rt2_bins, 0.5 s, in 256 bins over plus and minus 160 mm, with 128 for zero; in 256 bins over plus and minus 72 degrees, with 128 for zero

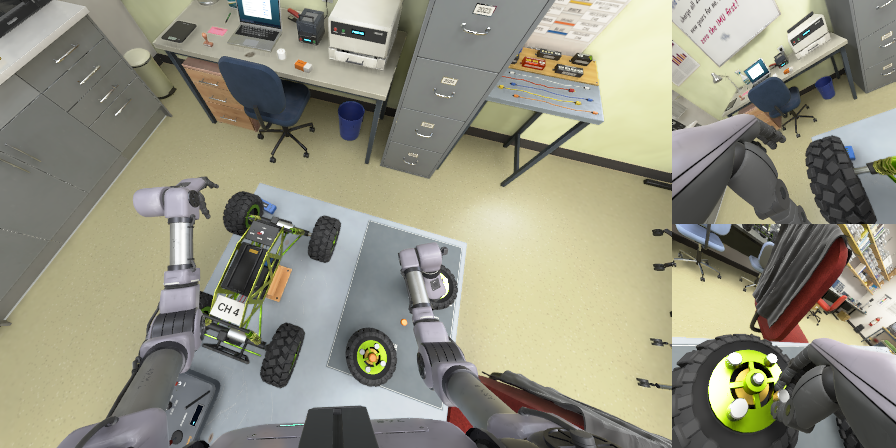R 288 -369 859, 0 0 -100, -91 -41 0, 13, tips 15 32 124, 22 60 126, 5 61 125, -12 42 56, -28 40 51. L 593 424 1073, 0 0 -100, -100 0 0, 96, tips 15 12 123, 26 -105 124, 5 -106 125, -16 -106 122, -40 -102 103. Base. Camera 216 -2 1773, 36 -1 -93, -4 -100 0

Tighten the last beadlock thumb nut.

0 129 129 130 128 127 224 179 128 122 128 129 136 128 128 134 128 128 127 133 128 127 132 128 128 128 128 128 128 0 128 128 128 128 128 128 128 128 128 128 128 128 128 128 128 128 128 128
